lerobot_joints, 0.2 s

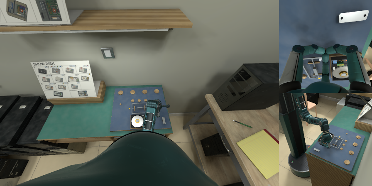R joints 6 6 102 -14 -70 -159, 473 -66 902, 0 0 -100, -90 44 0, 4, tips 0 -11 136, 9 5 136, -8 5 136. Torso joints 788. Base. Head 7 54. Camera 103 9 1673, 58 7 -81, 12 -99 0
{"j1.pos": 6.0, "j2.pos": 6.0, "j3.pos": 101.8, "j4.pos": -13.8, "j5.pos": -69.9, "j6.pos": -159.3, "grip.pos": 3, "thumb_x.pos": 0.0, "thumb_y.pos": -10.8, "thumb_z.pos": 136.0, "index_x.pos": 9.4, "index_y.pos": 5.4, "index_z.pos": 136.4, "middle_x.pos": -8.4, "middle_y.pos": 4.9, "middle_z.pos": 136.2, "t1.pos": 787.6, "forward.pos": 0.0, "left.pos": 0.0, "turn_left.pos": 0.0, "pan.pos": 7.0, "tilt.pos": 54.0}

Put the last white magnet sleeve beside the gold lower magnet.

{"j1.pos": 2.9, "j2.pos": 1.0, "j3.pos": 109.9, "j4.pos": -13.6, "j5.pos": -73.2, "j6.pos": -159.9, "grip.pos": 0, "thumb_x.pos": 0.0, "thumb_y.pos": -9.3, "thumb_z.pos": 135.4, "index_x.pos": 7.2, "index_y.pos": 4.1, "index_z.pos": 134.8, "middle_x.pos": -6.3, "middle_y.pos": 3.6, "middle_z.pos": 134.7, "t1.pos": 787.6, "forward.pos": 0.0, "left.pos": 0.0, "turn_left.pos": 0.0, "pan.pos": 7.0, "tilt.pos": 54.0}
